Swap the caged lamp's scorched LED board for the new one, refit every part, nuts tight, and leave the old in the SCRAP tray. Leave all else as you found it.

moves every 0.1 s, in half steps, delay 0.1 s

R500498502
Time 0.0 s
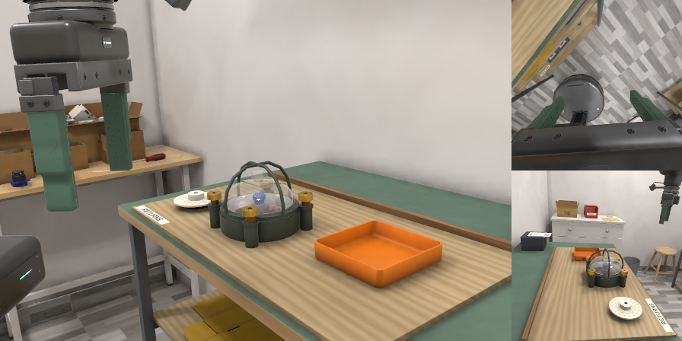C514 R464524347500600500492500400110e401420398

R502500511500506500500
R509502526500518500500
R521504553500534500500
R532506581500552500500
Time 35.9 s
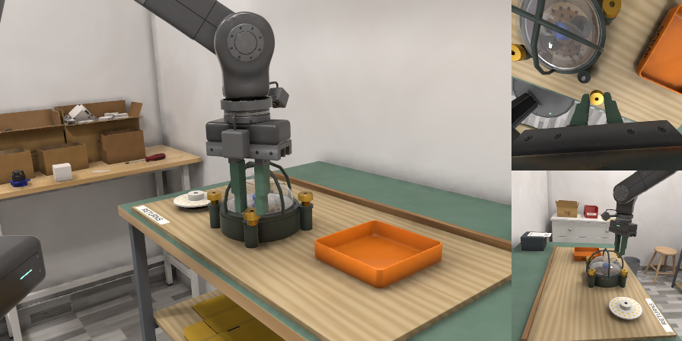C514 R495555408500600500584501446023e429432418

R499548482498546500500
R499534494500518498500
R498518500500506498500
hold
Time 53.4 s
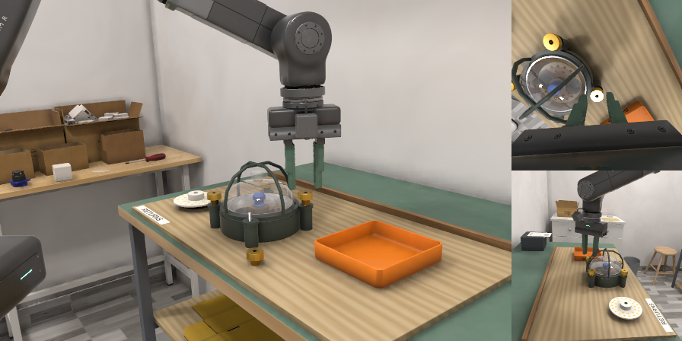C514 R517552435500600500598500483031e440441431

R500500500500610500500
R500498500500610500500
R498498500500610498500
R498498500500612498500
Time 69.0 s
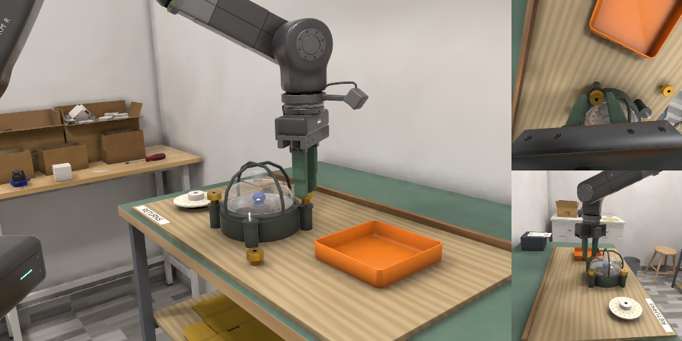C514 R517555435500600500448500414031e441443431

hold
hold
hold
R498498500500492500500
R498498500500450500500
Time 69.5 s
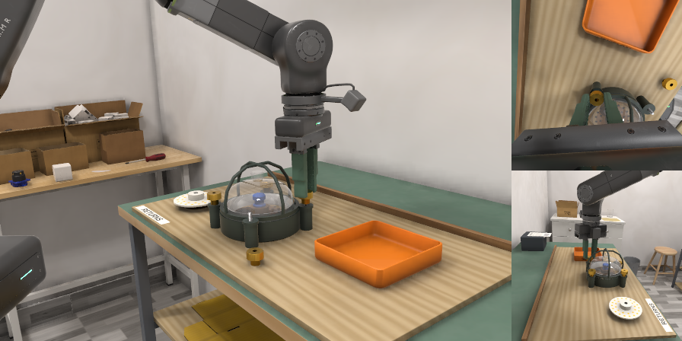C514 R517555435500600500447500415023e442443431

R498498500500406500500
R498498500500388500500
R498498500500384500500
R498498500500382500500
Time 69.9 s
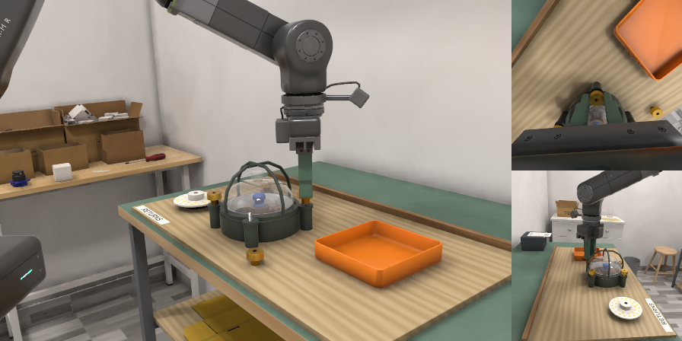C514 R517555435500600500513500401023e441443431

R498498500500382500500
R498498498500382500500
R498498498500382500500
R498498498500382500500
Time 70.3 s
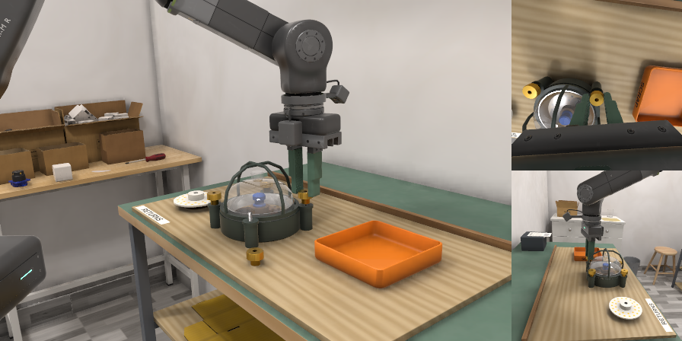C514 R517555435500600500585500448023e442443431

R498498498500382500500
R498498498500382498500
R498498498500382498500
R498496498500382500500
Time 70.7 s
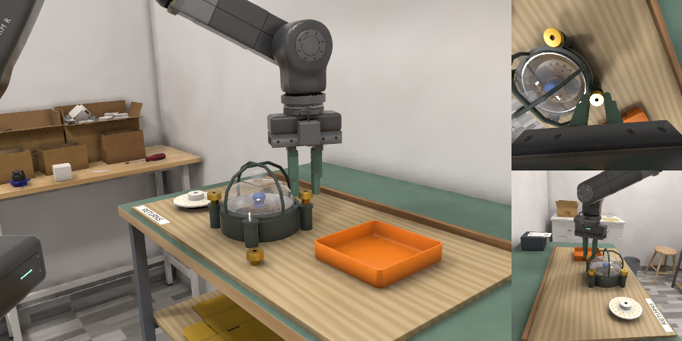C514 R517555435500600500597500523023e441443431

R498494498498382498500
R498492498500382498500
R498494500500390500500
R500496500500430500500
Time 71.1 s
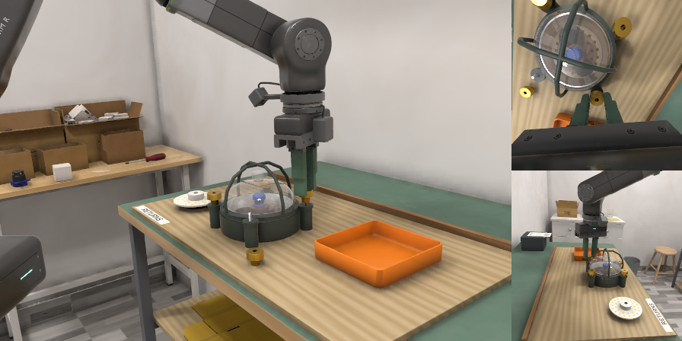C514 R517554435500600500544500590023e441442431

R498498500
hold
hold
R498480498500504500500
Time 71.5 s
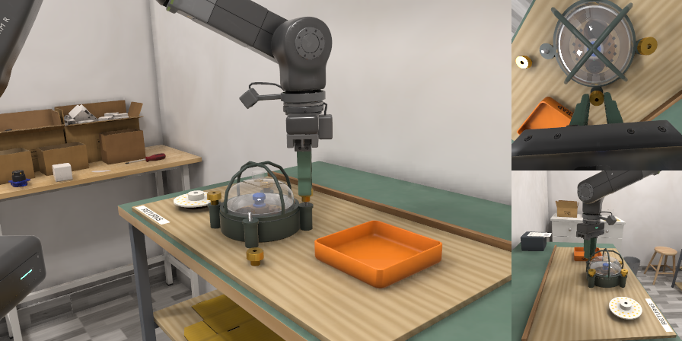C514 R517554435500600500514500599023e441442431

R497460493500512500500
R493450474500538500500
R489452449500568500500
R486462424500584500500
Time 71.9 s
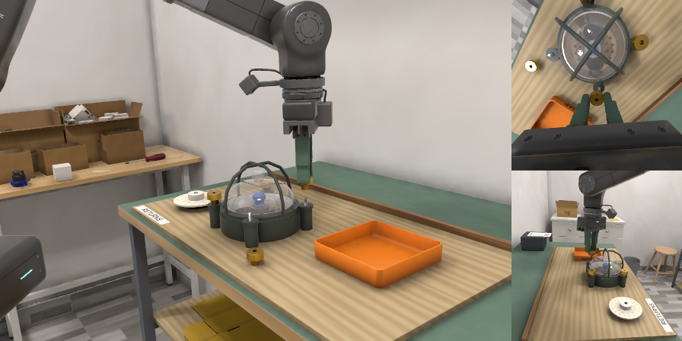C514 R516546431500600500534500594023e437438427

R482474409500590500500
R479486403500596500500
R479496405500598500500
R481512413500600500500
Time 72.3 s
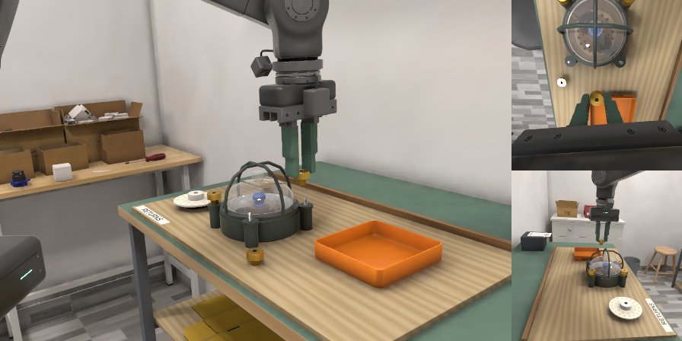C514 R513542412500600500587499549023e433434418

R485528426498602500500
R487550447498602502500
R492566466500598500500
R495576483500592500500
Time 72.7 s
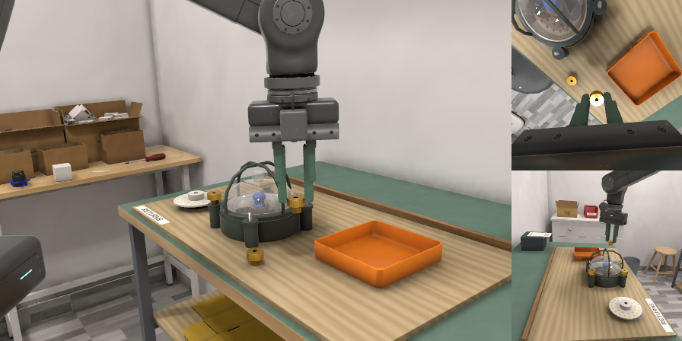C514 R510550397500600500597500475023e438437413

R497576493500580500500
R498560500500552500500
R498540500500522498500
R498518500
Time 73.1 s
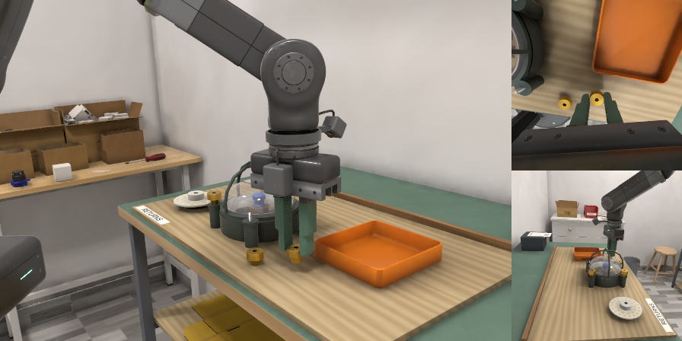C514 R510565396500600500574500432023e444443412

hold
R498498502500500500500
hold
R498498500500500500513
hold
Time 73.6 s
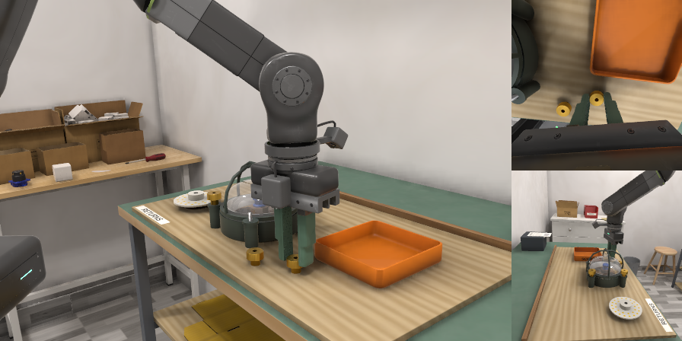C514 R509566396500600500573500432023e445443412

hold
hold
R500496502
R500480502500504500500
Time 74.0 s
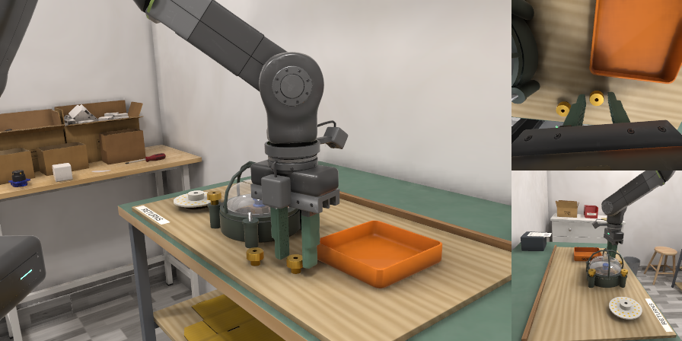C514 R509566396500600500573500432036e445443412

R497464506500510500495
R494452521500528500500
R493446539500548500500
R493444551500574500500
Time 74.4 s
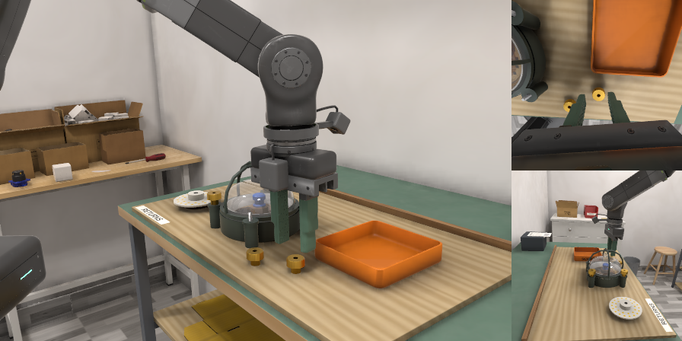C514 R509558399500600500561500421033e439438415

R491442557500594500500
R490440565500604500500
R487438573502606500500
R488442577502606500500
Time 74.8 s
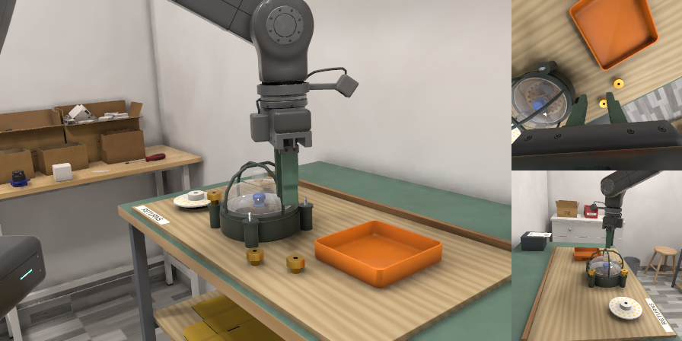C514 R508547411500600499505499400031e433434419

R487448579500606500500
R486458585500606500500
R487464593502606500500
R486478597502606500500
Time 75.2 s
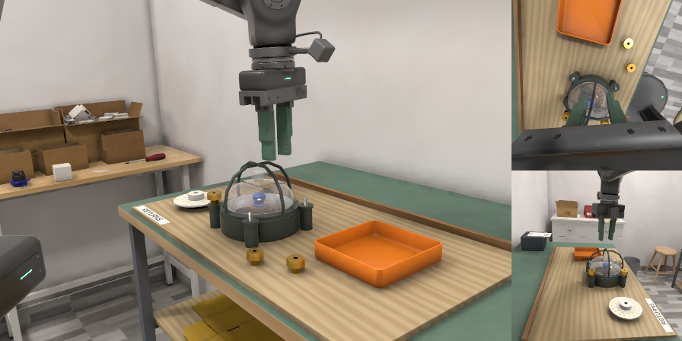C514 R505536428500600499432500427031e425430425

R484494597500606500500
R486512587500606498500
R489528573502606498500
R491548551502606500500
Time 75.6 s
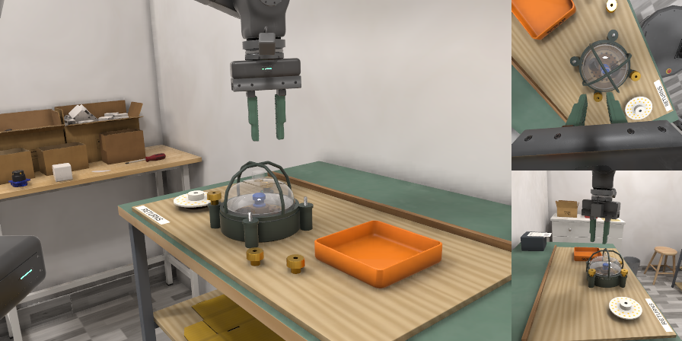C514 R502535451500600499400500507031e424431435

R494562533502602500500
R497562518500582498500
R497548506500558498500
R496526499500532500500
